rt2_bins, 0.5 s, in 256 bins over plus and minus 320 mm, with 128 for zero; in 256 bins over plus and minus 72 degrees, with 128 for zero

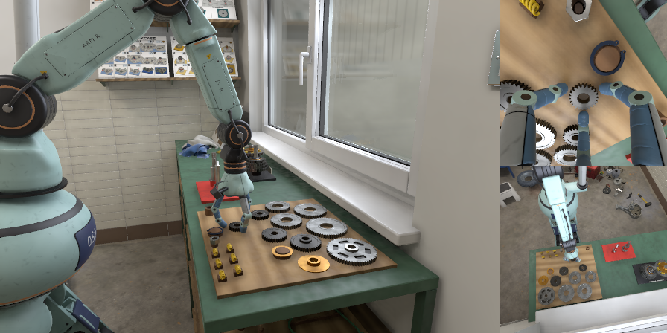R 427 47 26, 0 0 -100, -25 97 0, 55, tips 0 -35 146, 31 17 146, -31 18 146. Base. Camera 257 -753 403, 25 93 -26, 97 -26 -2

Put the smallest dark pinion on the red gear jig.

0 128 128 126 128 128 128 167 128 129 128 127 127 128 129 127 128 128 128 128
